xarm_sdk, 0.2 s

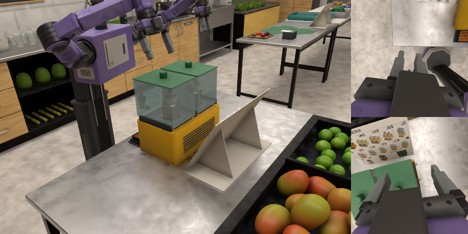R 554 -310 467, 41 -14 -90, -32 -95 0, 94. L 474 428 427, 27 -12 -96, -40 -92 0, 26. Base. Camera 1039 -1212 718, -39 80 -45, 91 42 -4
right.set_servo_cartesian([553.9, -309.7, 466.5, -179.7, -25.7, -19.0])
right.set_gripper_position(850)
left.set_servo_cartesian([474.0, 428.4, 426.6, 179.9, -17.0, -23.7])
left.set_gripper_position(231)
base.move(0.0, 0.0, 0.0)

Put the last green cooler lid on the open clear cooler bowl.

right.set_servo_cartesian([554.6, -381.7, 470.4, -180.0, -25.7, -19.2])
left.set_servo_cartesian([474.1, 428.4, 426.9, 179.9, -17.1, -23.7])
base.move(0.0, 0.1, 0.0)
